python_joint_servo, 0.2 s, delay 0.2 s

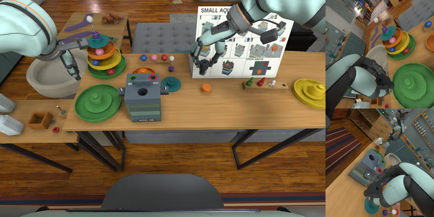R joints 80 66 -60 106 135 -76 -7, 435 -121 256, 0 0 -100, 12 99 -1, 22, tips 13 21 104, 20 56 106, 5 55 106. L joints 90 83 -79 131 99 -104 131, 427 270 235, 0 0 -100, -88 -47 0, 23, tips 12 -22 105, 20 -57 105, 5 -58 105. Torso joints 354. Base. Head 0 54. Camera 82 0 547, 55 0 -83, 0 -100 0
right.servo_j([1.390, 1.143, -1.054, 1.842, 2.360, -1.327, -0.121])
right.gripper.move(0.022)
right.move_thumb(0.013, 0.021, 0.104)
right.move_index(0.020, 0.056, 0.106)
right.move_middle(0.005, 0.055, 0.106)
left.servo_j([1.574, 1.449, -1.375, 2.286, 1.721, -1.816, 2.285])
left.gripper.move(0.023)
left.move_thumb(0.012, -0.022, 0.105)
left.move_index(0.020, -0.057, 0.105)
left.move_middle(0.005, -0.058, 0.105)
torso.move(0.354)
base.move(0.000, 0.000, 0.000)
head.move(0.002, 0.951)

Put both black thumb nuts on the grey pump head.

right.servo_j([1.475, 0.820, -1.084, 1.587, 2.502, -1.501, -0.361])
right.gripper.move(0.007)
right.move_thumb(0.014, 0.035, 0.101)
right.move_index(0.018, 0.047, 0.103)
right.move_middle(0.005, 0.048, 0.103)
left.servo_j([1.574, 1.449, -1.374, 2.287, 1.721, -1.815, 2.285])
left.gripper.move(0.008)
left.move_thumb(0.014, -0.031, 0.103)
left.move_index(0.020, -0.052, 0.104)
left.move_middle(0.005, -0.053, 0.103)
head.move(-0.001, 0.949)
